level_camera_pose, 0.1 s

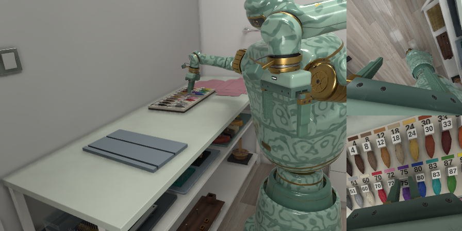R 70 423 1660, -22 97 11, 51 2 86, 22. L 232 240 570, 4 100 1, -26 0 97, 110. Base. Camera 490, -3 33 94, 100 10 0
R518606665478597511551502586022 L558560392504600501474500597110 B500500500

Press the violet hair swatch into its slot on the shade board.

R518608665478597513551500586000
